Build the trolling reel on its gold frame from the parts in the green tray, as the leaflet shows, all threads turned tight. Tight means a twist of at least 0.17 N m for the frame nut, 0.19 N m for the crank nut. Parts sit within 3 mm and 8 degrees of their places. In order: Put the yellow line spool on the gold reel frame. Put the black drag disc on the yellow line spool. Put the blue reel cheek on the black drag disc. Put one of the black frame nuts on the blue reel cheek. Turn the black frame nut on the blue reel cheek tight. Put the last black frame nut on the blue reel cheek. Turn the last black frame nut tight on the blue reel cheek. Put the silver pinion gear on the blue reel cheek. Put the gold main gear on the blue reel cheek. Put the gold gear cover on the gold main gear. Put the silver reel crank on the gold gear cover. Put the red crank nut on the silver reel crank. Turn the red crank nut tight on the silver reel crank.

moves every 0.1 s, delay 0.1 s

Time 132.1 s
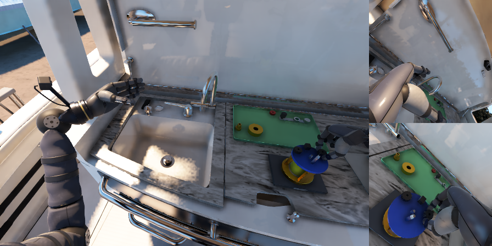C546 R609607317500600499511501599007t515532624i516563625m507544563r490541557l478541551e642555220 L468573348600493501501492400096t515512623i521394624m504394625r487393622l472396602e430631265

R500500500500549499500r500501499e499495537 Le501500500
R501500500500551500500
R501500500499551499500
R500500500499551499500
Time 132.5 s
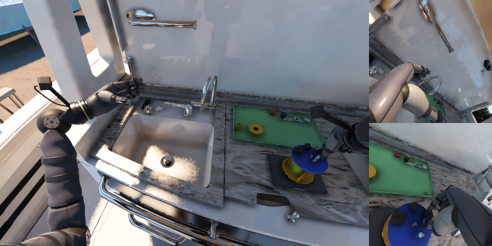C546 R609607317499600501581500559007t515532624i516563625m507545563r490542556l478542551e641554239 L468573348600493501501492400096t515512623i521394624m504394625r487393622l472396602e430631265

R500500500499550499500e485496551
R501500499498545499500
R500500499498537499500t502510497i501491497e487491532 Le500500499
R500500499499525500500t501504499i500497499
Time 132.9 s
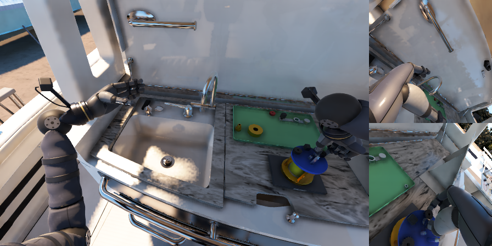C546 R609608317500600501600500496008t515531624i516563625m507545563r490542556l478542551e635552257 L468574348600493501501492400096t515512623i521394624m504394625r487393622l472396602e430631265

R500499499499511500500t500499500i500501500e495491509
R501499499499496500500t500498500i500502500
R501499499500482500500t500498500i500502500e504494489
R500500499500466500500
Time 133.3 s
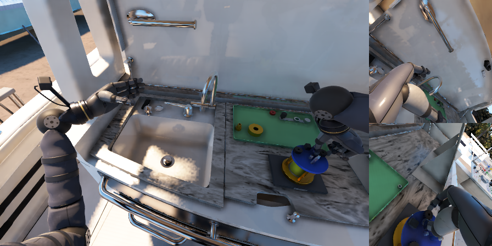C546 R609607317500600500600500494011t515529624i516565625m507545563r490542556l478542551e635549258 L468573348600493501501492400096t515512623i521394624m504394625r487393622l472396602e430631265

R500500500500453501500i500499500
R500500500500447501500t500498500i500500501m500499504r500498503l500499503
R500499500500446500500i500501500m500500506r500498506
R500499500500447500500m500500506r500499506
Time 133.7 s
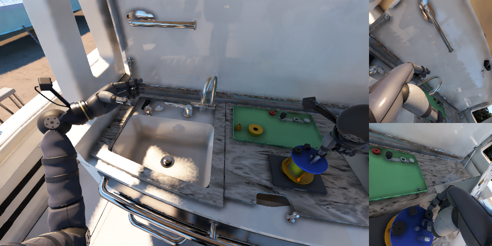C546 R609608317500600499573501568013t515527624i516566625m507544567r490541559l478541553e641552237 L468574349600493501500492400096t515512623i521394624m504394625r487393622l472396602e430631265

R500499500501448500500t500499500i499502500m499500504r500499504l501498503
R500500500501452501500r500499503l501498503
R501500500501456501500m500500502r500500502l501499503
R501499500501458501500m500500502r500500502
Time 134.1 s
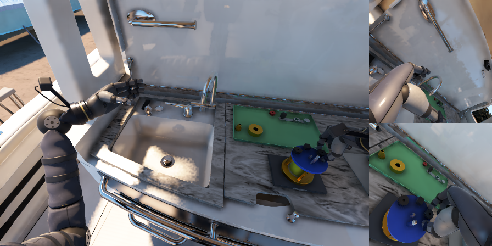C546 R609608317500600499517501599014t515527624i515568625m506544570r490540564l479539556e643554223 L468574349600493501500492400096t515512623i521394624m504394625r487393622l472396602e430631265

R500499501501460501500m500500502l500500502
R500499501501461501500m500500502r500500501
R500500501500460501500m500500502l500500502
R500500500500459501500m500500502
